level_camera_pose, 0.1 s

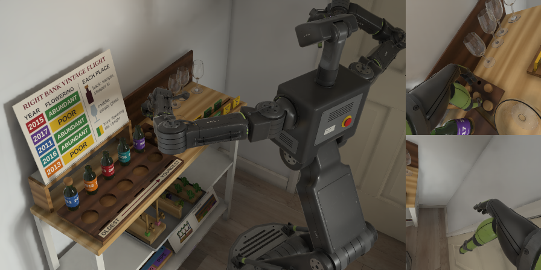R 500 925 1744, 0 100 0, -35 0 94, 96, tips 15 -12 123, 21 106 124, 4 106 125, -13 107 122, -28 104 102. L -139 1159 1446, -1 100 2, 41 2 -91, 42, tips 15 -19 125, 24 -76 126, 6 -75 126, -10 -41 66, -21 -39 59. Base. Camera 1256, 3 65 76, 100 -4 0
R625731686500600500465500594096t500500500i500500500m500500500r500500500l500500500 L465790611499600502541502409042t500500500i500500500m500500500r500500500l500500500 B500500500

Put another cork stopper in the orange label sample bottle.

L468796616499600502539503408042m500499500
